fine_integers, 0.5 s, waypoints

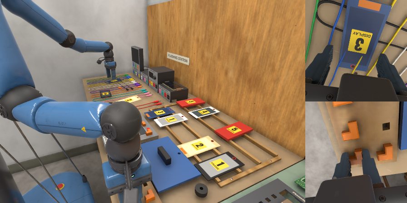R 288 -533 16, 0 0 -100, 99 -13 0, 23. L 591 479 24, 0 0 -100, 11 -99 0, 78. Base. Camera 196 -800 405, 46 78 -42, 85 -52 -2
28754,-53289,1576,23597,20686,-6,2305,59144,47947,2439,31338,1726,-54,7800,0,0,0

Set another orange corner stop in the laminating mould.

29136,-50978,4309,25229,18699,36,1204,59144,47949,2435,31337,1725,-54,7800,-51,-39,-2
